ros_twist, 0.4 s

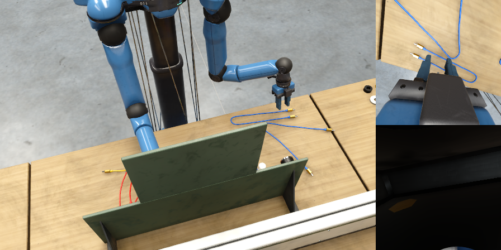R 630 -169 70, 34 0 -94, 0 -100 0, 26. L 297 491 133, 26 4 -96, 18 -98 0, 37. Base. Camera 1206 -141 1473, -56 10 -82, 25 97 -6

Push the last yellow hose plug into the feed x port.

right_twist: {linear: {x: -0.058, y: 0.000, z: 0.105}, angular: {x: 0.00, y: 0.00, z: 0.00}}
right_gripper: {position: 0.026}
left_twist: {linear: {x: 0.000, y: 0.000, z: 0.000}, angular: {x: 0.00, y: 0.00, z: 0.00}}
left_gripper: {position: 0.037}
cmd_vel: {linear: {x: 0.000, y: 0.000}, angular: {z: 0.000}}
